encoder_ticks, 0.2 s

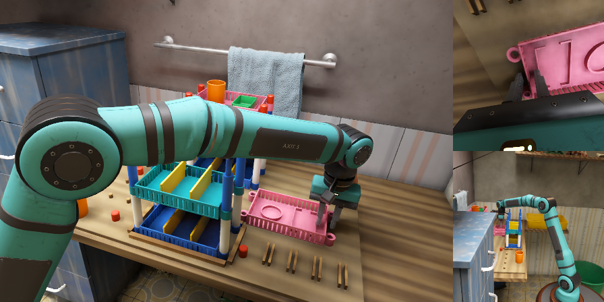R joints 32 24 82 0 75 -45, 764 -429 39, 0 1 -100, -23 97 0, 24. Camera 111 -514 563, 75 46 -48, 55 -84 5
2406,2316,2976,2053,2897,1537,24

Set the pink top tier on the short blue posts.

2406,2316,2977,2050,2894,1538,24
